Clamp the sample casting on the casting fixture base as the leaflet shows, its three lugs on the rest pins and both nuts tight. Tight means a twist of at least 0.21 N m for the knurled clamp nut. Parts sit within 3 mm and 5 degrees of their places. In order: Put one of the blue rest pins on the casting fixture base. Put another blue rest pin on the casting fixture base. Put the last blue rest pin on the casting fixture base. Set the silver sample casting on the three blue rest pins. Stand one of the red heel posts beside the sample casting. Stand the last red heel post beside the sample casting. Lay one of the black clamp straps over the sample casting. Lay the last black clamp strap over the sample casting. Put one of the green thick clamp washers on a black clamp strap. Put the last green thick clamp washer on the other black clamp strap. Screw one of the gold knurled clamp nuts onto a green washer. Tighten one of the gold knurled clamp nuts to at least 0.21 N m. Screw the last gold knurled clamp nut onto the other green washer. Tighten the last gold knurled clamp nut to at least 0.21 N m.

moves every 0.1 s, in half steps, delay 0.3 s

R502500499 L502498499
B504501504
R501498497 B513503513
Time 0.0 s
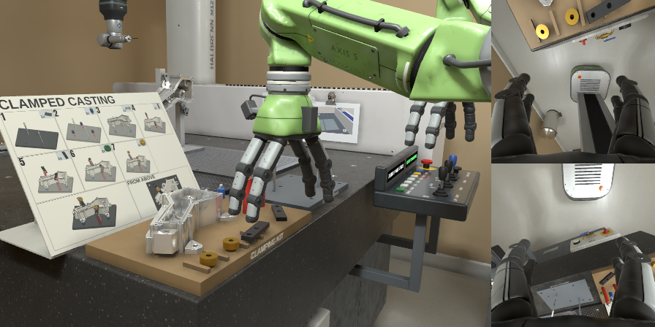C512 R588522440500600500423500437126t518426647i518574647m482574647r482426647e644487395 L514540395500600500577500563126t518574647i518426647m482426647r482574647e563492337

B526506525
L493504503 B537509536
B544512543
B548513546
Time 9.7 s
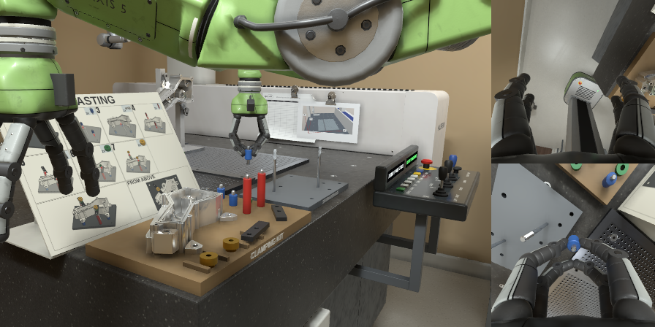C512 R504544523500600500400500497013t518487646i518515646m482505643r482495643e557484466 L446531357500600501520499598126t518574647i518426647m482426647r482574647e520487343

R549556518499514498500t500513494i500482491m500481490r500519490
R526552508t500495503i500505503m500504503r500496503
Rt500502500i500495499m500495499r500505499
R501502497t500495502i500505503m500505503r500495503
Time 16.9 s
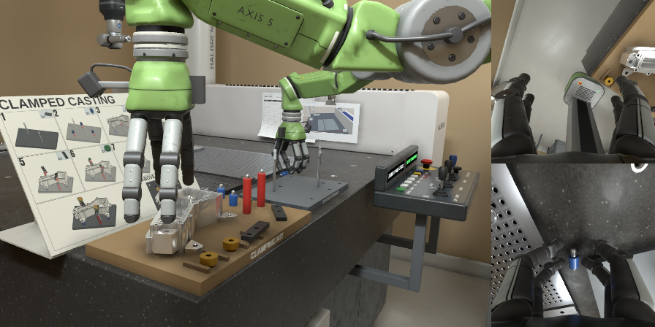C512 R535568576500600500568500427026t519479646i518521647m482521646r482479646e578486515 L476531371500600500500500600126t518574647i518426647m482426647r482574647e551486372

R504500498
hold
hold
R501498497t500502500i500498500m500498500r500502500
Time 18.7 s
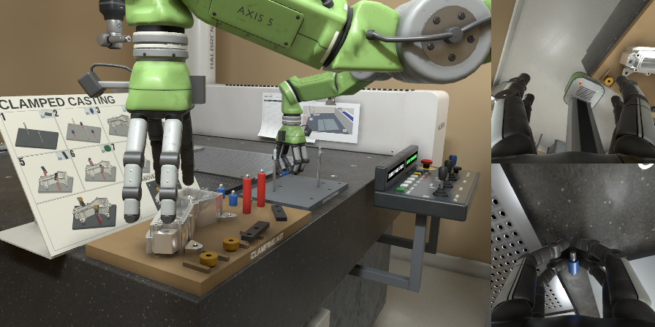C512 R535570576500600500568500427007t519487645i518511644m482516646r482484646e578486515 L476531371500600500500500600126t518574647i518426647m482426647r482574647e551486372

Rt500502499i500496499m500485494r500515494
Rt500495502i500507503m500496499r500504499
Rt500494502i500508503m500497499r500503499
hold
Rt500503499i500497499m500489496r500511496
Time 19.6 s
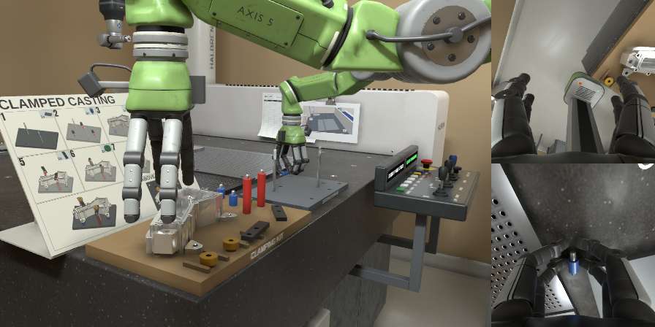C512 R535570576500600500568500427004t519489645i518509644m482515646r482485646e578486515 L476531371500600500500500600126t518574647i518426647m482426647r482574647e551486372

Rt500494502i500508503m500497499r500503499
Rt500494502
Rt500498501i500503501m500493498r500507498
Rt500506497i500492496m500485494r500514494
Rt500510496i500486494m500480492r500519492
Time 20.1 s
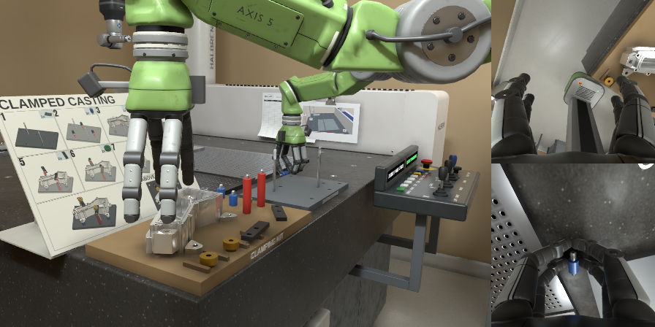C512 R535570576500600500568500427000t519491644i518507643m482515646r482485646e578486515 L476531371500600500500500600126t518574647i518426647m482426647r482574647e551486372

hold
Ri500493497m500481492
Rt500498501i500502501m500491496r500509497
Rt500494502i500508503m500497499r500503499
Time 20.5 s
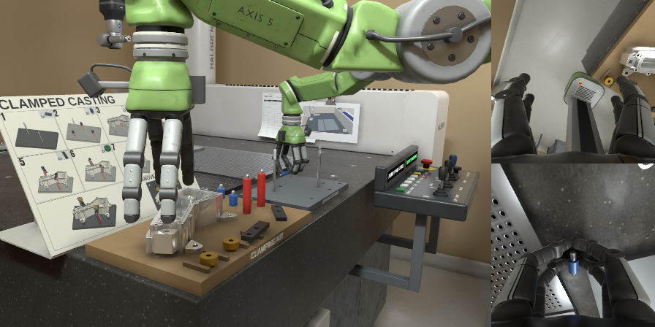C512 R535571576500600500568500427000t519492643i518505642m482515646r482485646e578486515 L476531371500600500500500600126t518574647i518426647m482426647r482574647e551486372

Rt500494502i500508503
Rt500498500i500503501m500493497r500507498
Rt500506497i500492496m500485494r500514494
Rt500510496i500486494m500481492r500519492
Rm500481492
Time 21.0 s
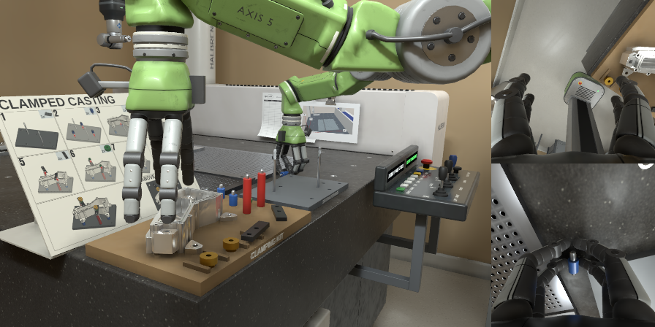C512 R535570576500600500568500427006t519488645i518510644m482516646r482484646e578486515 L476531371500600500500500600126t518574647i518426647m482426647r482574647e551486372

Ri500493497
Rt500498501i500502501m500490497r500509497
Rt500494502i500508503m500497499r500503499
Rt500494502i500508503
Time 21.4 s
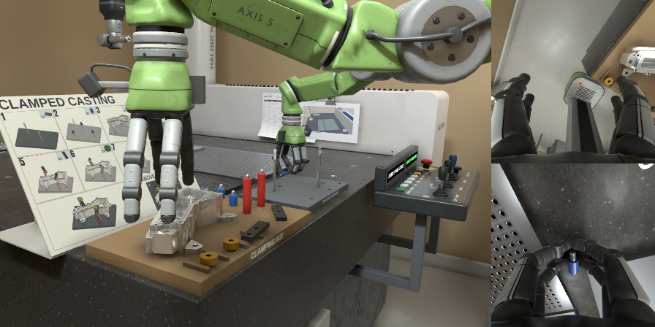C512 R535571576500600500568500427000t519492643i518504642m482515646r482485646e578486515 L476531371500600500500500600126t518574647i518426647m482426647r482574647e551486372

Rt500498500i500503501m500493497r500506498
Rt500506498i500492497m500485494r500514495
Rt500510496i500486494m500480492r500519492
Rm500481492
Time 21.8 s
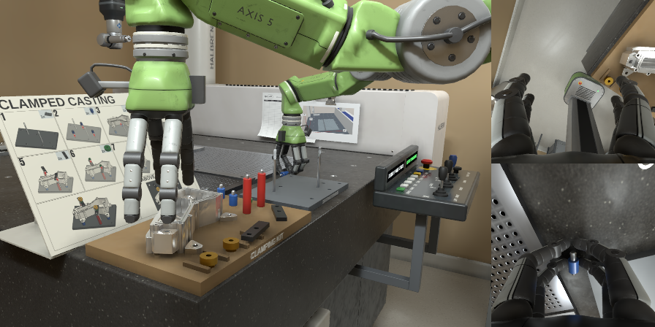C512 R535570576500600500568500427006t519488645i518510644m482516646r482484646e578486515 L476531371500600500500500600126t518574647i518426647m482426647r482574647e551486372

Ri500493496
Rt500498501i500502501m500491497r500509497
Rt500494502i500509503m500497499r500503499
Ri500508503
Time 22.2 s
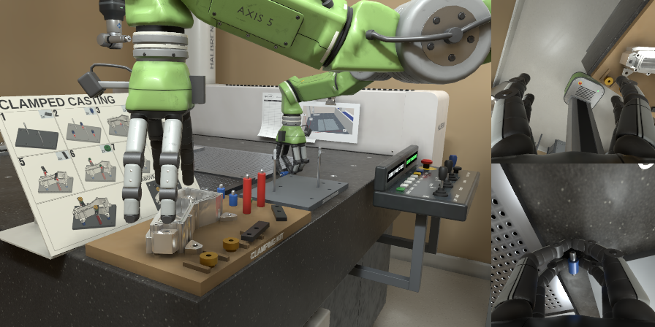C512 R535571576500600500568500427000t519492643i518504642m482515646r482485646e578486515 L476531371500600500500500600126t518574647i518426647m482426647r482574647e551486372

Rt500498500i500503501m500493497r500506498
Rt500506498i500492497m500485494r500514495
Rt500510496i500486493m500481491r500519492
Ri500488494m500481492
Ri500493496
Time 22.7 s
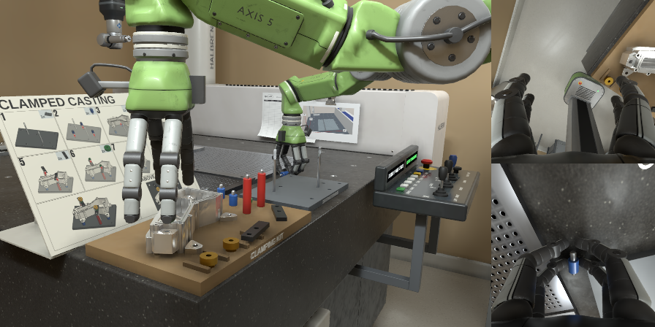C512 R535570576500600500568500427008t519487645i518511645m482516646r482484646e578486515 L476531371500600500500500600126t518574647i518426647m482426647r482574647e551486372

Rt500499501i500502501m500490497r500509497
Rt500494502i500508503m500497499r500503499
Rt500494502i500508503
R508498503t500498501i500502501m500492497r500507498
R517496510t500507498i500491497m500484494r500515495
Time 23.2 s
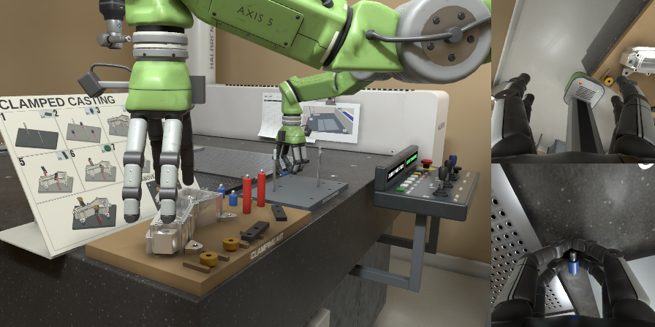C512 R535571576500600500568500427000t519492643i518505642m482515646r482485646e578486515 L476531371500600500500500600126t518574647i518426647m482426647r482574647e551486372

R526494515t500510496i500486494m500480492r500519492
R534496518m500481492
R538498518e515492513
R538498516t500497501i500503501m500492497r500508497
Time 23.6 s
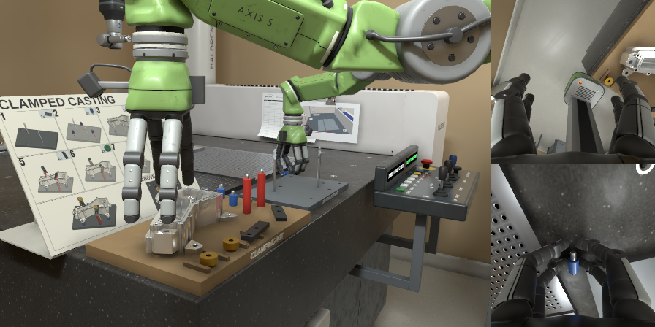C512 R537570577500600500568500427003t519489645i518509644m482515646r482485646e578486516 L476531371500600500500500600126t518574647i518426647m482426647r482574647e551486372

R532498512t500493502i500508503m500497499r500503499
R523500507t500494502i500508503
R513498505t500499500i500502501m500492497r500507497
R507498501t500506497i500492496m500485494r500514494
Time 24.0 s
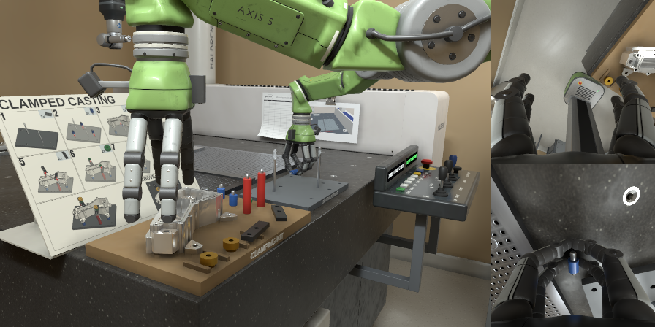C512 R544570582500600500568500427000t519492643i518505642m482515646r482485646e582485518 L476530371500600500500500600126t518574647i518426647m482426647r482574647e552486372

Rt500505498i500493497m500488495r500512495
Rt500497501i500503501m500496498r500504499
Rt500489503i500514504m500504500r500495500
Rt500488503i500516504m500507500r500493501
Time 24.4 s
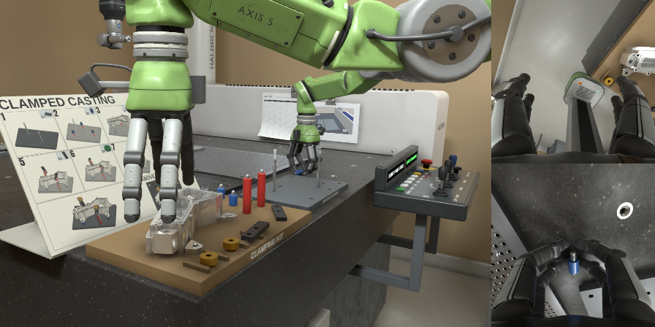C512 R547570583500600500568500427004t519489644i518509644m482515646r482485646e583485518 L476531371500600500500500600126t518574647i518426647m482426647r482574647e551486372

Rm500507501r500493501
Rm500504501
Rr500498500
hold
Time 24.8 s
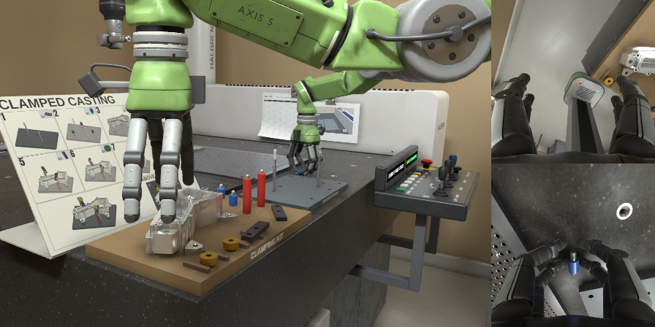C512 R547570583500600500568500427022t519480646i518518646m482520646r482480646e583485518 L476530371500600500500500600126t518574647i518426647m482426647r482574647e552486372

hold
R493496488
R481494478
R472496471
R468498466500498500500
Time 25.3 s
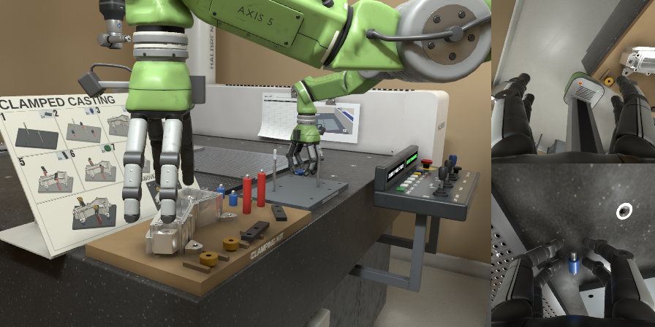C512 R547570583500600500568500427027t519478646i518522646m482522647r482478646e583485518 L476531371500600500500500600126t518574647i518426647m482426647r482574647e552486372

R473498473
R482502479
R489500490
R498500495
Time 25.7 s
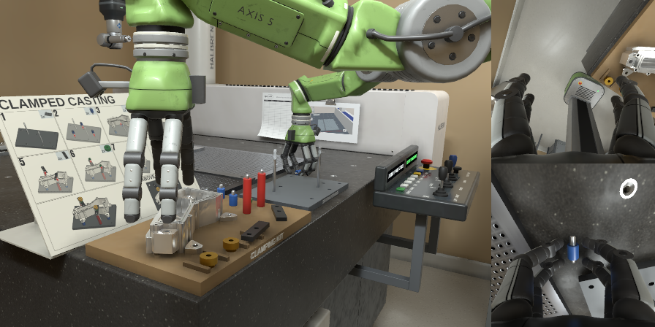C512 R542570578500600500569500427028t519478646i518522646m482522647r482478646e582487514 L476531371500600500500500600126t518574647i518426647m482426647r482574647e552486372

R501500497
hold
hold
Rt500503500i500498500m500497500r500502500
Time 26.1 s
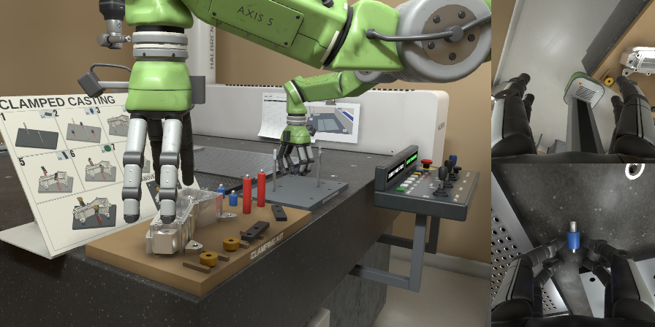C512 R539570575500600500569500428028t519478646i518522646m482522647r482478646e580488513 L476531371500600500500500600126t518574647i518426647m482426647r482574647e552486372

Rt500508500i500492500m500491500r500508500
Rt500511500i500489500m500489500r500511500
Rt500502499i500496499m500495498r500504499
Rt500507497i500490496m500490496r500509496
Rt500512494i500481491m500484492r500515492
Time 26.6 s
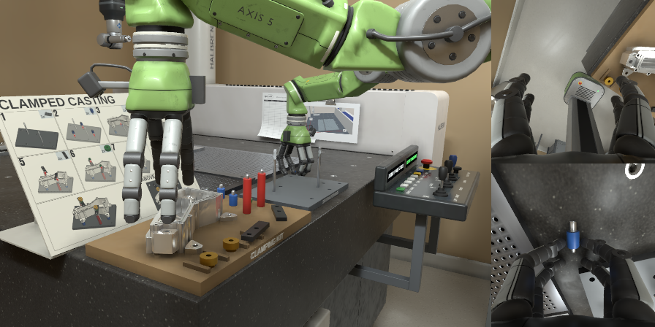C512 R539570575500600500569500428019t519483647i518518647m482518647r482481647e580488513 L476531371500600500500500600126t518574647i518426647m482426647r482574647e551486372

Rt500515493i500478490m500481491r500518491
Rm500487494r500513495
Rt500516494i500478491m500488495
Rt500515494
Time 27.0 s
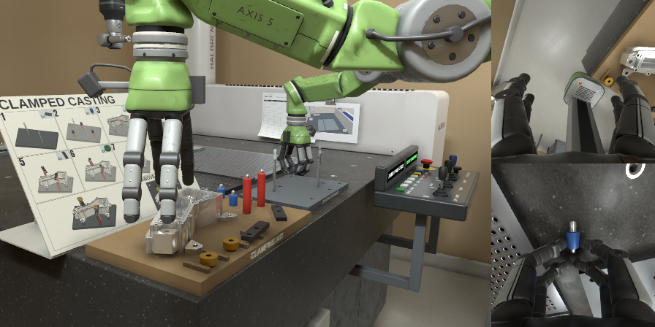C512 R539571575500600500569500428013t519486646i518515646m482505642r482493642e580488513 L476531371500600500500500600126t518574647i518426647m482426647r482574647e551486372

Rr500512495
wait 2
R502488499
R501480497500504500500
R501480497504522498500
